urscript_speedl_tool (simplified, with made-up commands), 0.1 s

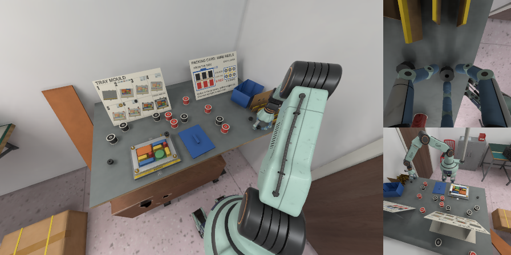R 451 675 536, 0 100 -1, -2 -1 -100, 39, tips 0 -28 147, 24 14 146, -24 14 146. Base. Head -25 52. Camera 1521, 0 79 62, 100 0 0

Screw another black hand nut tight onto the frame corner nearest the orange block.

speedl(in_tool([0.000, 0.000, 0.000, 0.00, 0.00, 0.00]), a=5)
rq_move(199)
set_thumb([0.000, 0.064, 0.006])
set_index([-0.059, -0.027, 0.000])
set_middle([0.043, -0.031, -0.001])
set_base([0.000, 0.000, 0.00])
set_head([0.00, 0.00])
